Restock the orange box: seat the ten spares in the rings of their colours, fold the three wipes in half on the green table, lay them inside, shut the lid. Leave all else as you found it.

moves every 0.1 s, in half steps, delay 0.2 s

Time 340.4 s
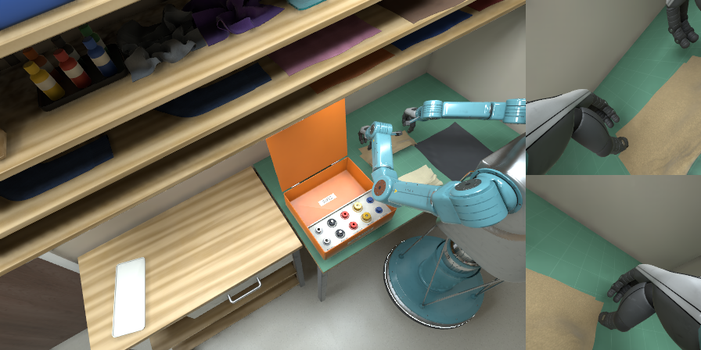C556 R632783485501600495492505600031t515524624i522569625m504570625e704725442 L582783465502600495527494404030t515476624i521431625m504431625e578729372

hold
R500512500 L501510503
R498522499499500502500 L501522503499500502500
R499528497 L501528503
R501526498 L498524504
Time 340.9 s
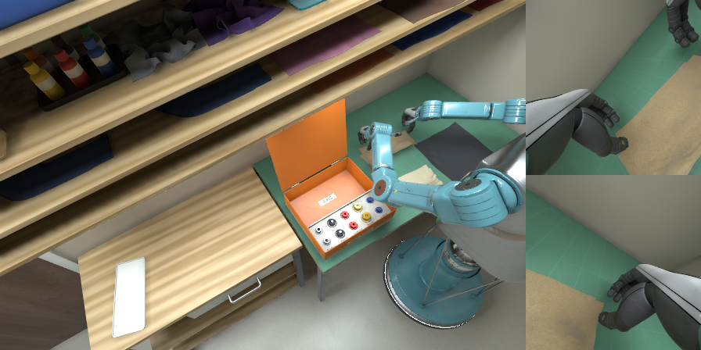C556 R632785485501600495492505600031t515524624i522569625m504570625e704726441 L582785465502600495527495404030t515476624i521431625m504431625e579729372

R501516498 L499516502
R500506500
L500500500
hold
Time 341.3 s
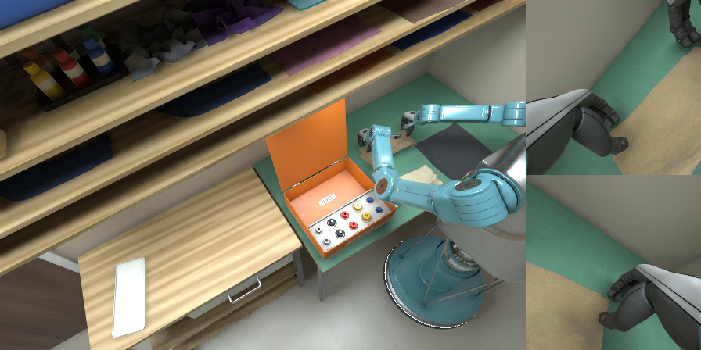C556 R632789485500600495492505600031t515524624i522569625m504570625e703727440 L582789466501600495527495404030t515476624i521431625m504431625e580729373

hold
R500502500 L500502500
R500504500 L500504500
R500506500 L500508500
R500508500 L500508500
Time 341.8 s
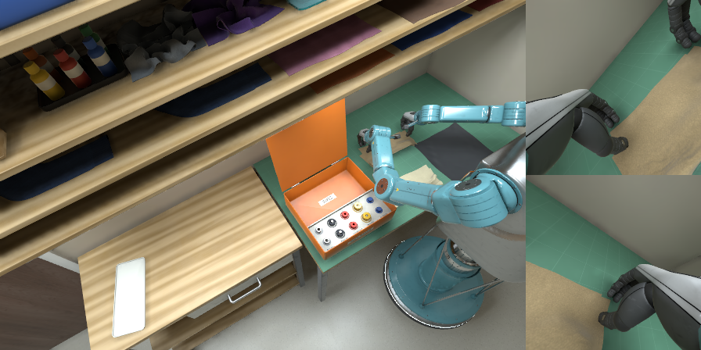C556 R632789485500600495492505600031t515524624i522569625m504570625e703727440 L582789466501600495527495404030t515476624i521431625m504431625e580729373

R500510500 L501508498
R500508500 L501508498
R501508498 L500508500
R499510497i499501500 L500510500
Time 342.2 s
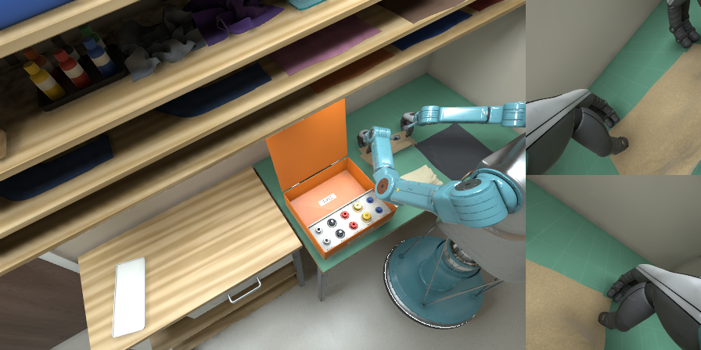C556 R632790485500600495492505600030t515524624i522569625m504570625e703727440 L582790466501600495527495404030t515476624i521431625m504431625e581729373

hold
R501508498i500501501m500500501 Li500498501m500499500
R501508498
Ri500502501
Li501497501
Rm501500500
hold
Rt500503500i500498500m500497500 Lt500497500i500501501m500502500
Rt500505500i500496500m500495500 Lt500495500i500504500m500505500
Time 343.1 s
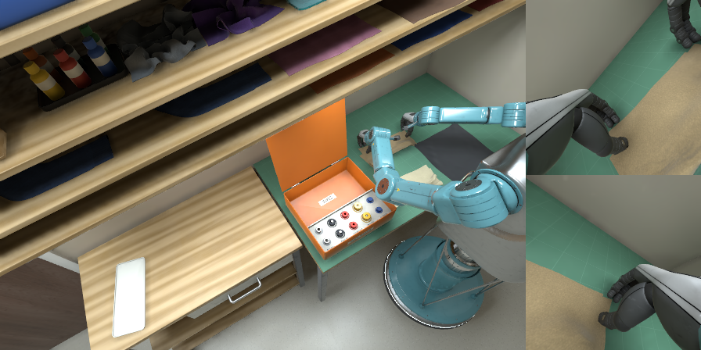C556 R632790485500600496492504600030t515524624i521568625m505569625e703727440 L582790466501600496527496404030t515476624i521432625m504431625e581729373

Rt500505500i500495500 Lt500495500i500505500
Rt500505500i500495500m500495500 Lt500495500i500506500m500505500
Rt500504500i500495500m500495500 Lt500496500m500505500
Rt500504500i500494500m500495500 Lt500496500i500507499m500505500
